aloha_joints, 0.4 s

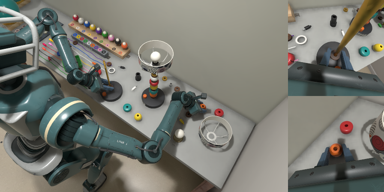R joints 35 54 -37 79 -157 62 60, 582 -529 22, 54 -45 -71, -64 -77 1, 39. L joints 94 8 -120 124 -153 68 107, 375 -69 66, 59 -38 -71, -54 -84 0, 31. Torso joints 323. Base. Camera -42 -616 1026, 42 32 -85, 60 -80 -1
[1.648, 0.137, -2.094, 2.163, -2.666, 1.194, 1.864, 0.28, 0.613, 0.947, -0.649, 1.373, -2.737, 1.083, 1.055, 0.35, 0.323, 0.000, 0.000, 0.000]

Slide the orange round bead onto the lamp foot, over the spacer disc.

[1.587, 0.131, -2.128, 2.128, -2.733, 1.192, 1.874, 0.41, 0.613, 0.947, -0.649, 1.373, -2.735, 1.084, 1.055, 0.30, 0.323, 0.000, 0.000, 0.000]
